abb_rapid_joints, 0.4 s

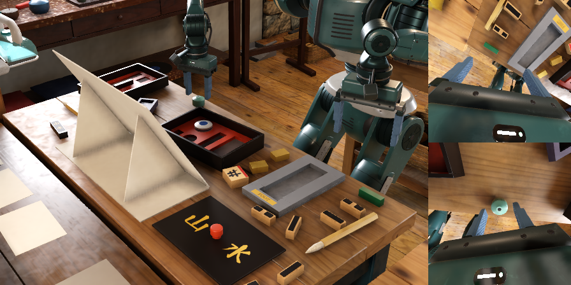R joints 108 53 -125 117 -89 67 31, 399 -237 40, 0 0 -100, 48 -88 0, 56. L joints 107 86 -94 124 -82 100 -113, 333 370 170, 1 0 -100, 47 -88 0, 110. Torso joints 395. Base. Camera 1111 1068 745, -43 -74 -51, -86 52 -2
T_ROB_R: MoveAbsJ [108.4,53.1,-124.8,116.7,-89.1,67.4,31.5], vmax, fine, tool0;
T_ROB_R: g_MoveTo 56.3;
T_ROB_L: MoveAbsJ [107.0,86.2,-93.7,124.0,-81.9,100.3,-113.5], vmax, fine, tool0;
T_ROB_L: g_MoveTo 110.0;
Set_torso [395.3];
Set_base [0.0,0.0,0.0];

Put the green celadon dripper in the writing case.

T_ROB_R: MoveAbsJ [106.0,52.6,-125.4,116.0,-91.3,65.4,32.2], vmax, fine, tool0;
